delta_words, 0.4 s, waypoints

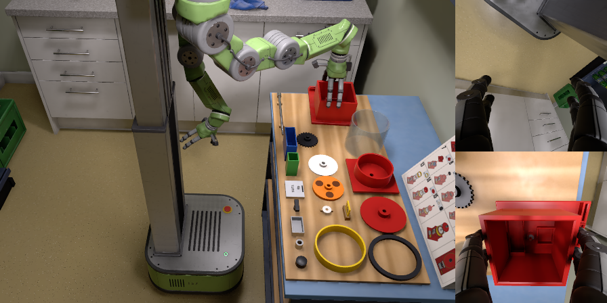R 410 984 1337, 0 100 -1, 5 1 100, 126, tips 19 -79 144, 18 78 144, -18 78 145, -18 -81 143. L -122 1348 1447, -43 87 25, -81 -25 -52, 126, tips 18 74 147, 18 -74 147, -18 -74 147, -18 74 147. Base. Camera 1939, 1 70 71, 100 -1 0

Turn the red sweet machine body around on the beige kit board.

R left 1 away 1 cw 1 close 44t500531507i500451507m500450507r500552509 L right 0 tipaway 0 B500500500
